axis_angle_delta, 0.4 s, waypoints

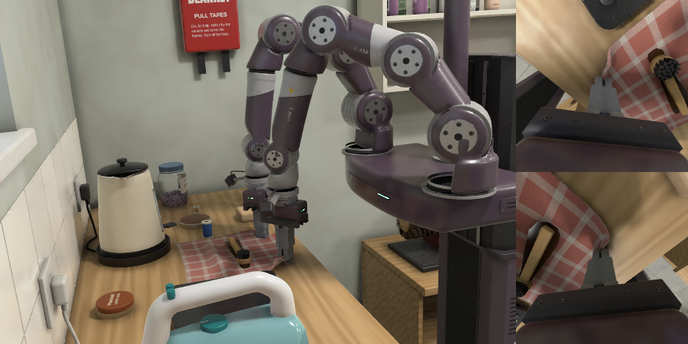R 351 -198 14, -1 0 -100, -63 -78 0, 2. L 340 -27 25, 1 0 -100, 66 -75 0, 3. Base. Camera 624 969 478, -22 -94 -25, -97 24 -7

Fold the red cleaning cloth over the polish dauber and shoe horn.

right position: 0.1 0.2 -0.2; rotation: -0.15 0.87 0.48 0.2; gripper: 0.2
left position: 0.0 0.0 0.0; gripper: 0.5
base: 0.0 0.0 0.0
